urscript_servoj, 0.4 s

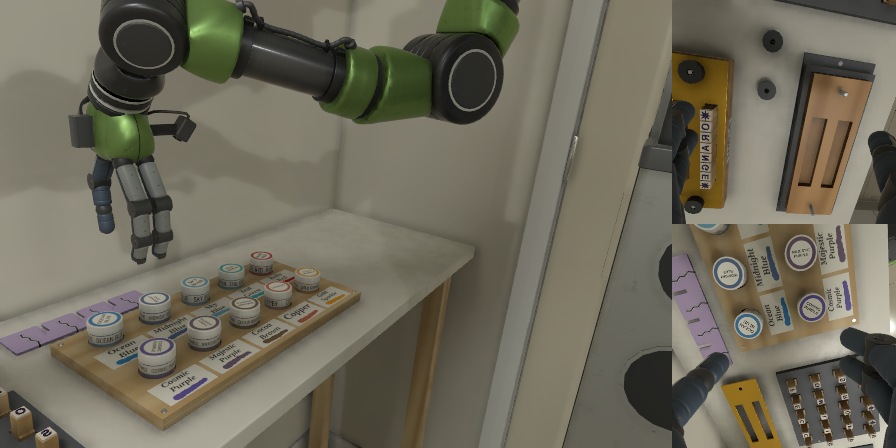R joints -59 20 82 -37 -87 -114, 409 197 174, -1 -2 -100, -99 17 1, 85, tips 0 -52 146, 12 50 147, -12 50 147. L joints 47 42 34 -28 -111 -47, 409 640 118, -7 -8 -99, -100 -5 7, 126, tips 0 75 145, 12 -74 147, -12 -74 147. Torso joints 788. Base. Camera -63 523 378, 49 -81 -31, -84 -54 8
servoj([-1.0295, 0.3418, 1.4272, -0.6441, -1.5123, -1.9964]) # right
rq_move(84) # right
set_thumb([0.000, -0.052, 0.146]) # right
set_index([0.012, 0.050, 0.147]) # right
set_middle([-0.012, 0.050, 0.147]) # right
servoj([0.8168, 0.7336, 0.5942, -0.4877, -1.9325, -0.8228]) # left
rq_move(0) # left
set_thumb([0.000, 0.075, 0.145]) # left
set_index([0.012, -0.074, 0.147]) # left
set_middle([-0.012, -0.074, 0.147]) # left
set_torso([0.788])
set_base([0.000, 0.000, 0.0000])

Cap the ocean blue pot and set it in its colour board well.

servoj([-1.0484, 0.3268, 1.4435, -0.6460, -1.5299, -1.9850]) # right
rq_move(82) # right
set_thumb([0.000, -0.051, 0.146]) # right
set_index([0.012, 0.051, 0.147]) # right
set_middle([-0.012, 0.051, 0.147]) # right
servoj([0.8165, 0.7344, 0.5923, -0.4875, -1.9314, -0.8218]) # left
set_base([0.000, 0.000, 0.0002])
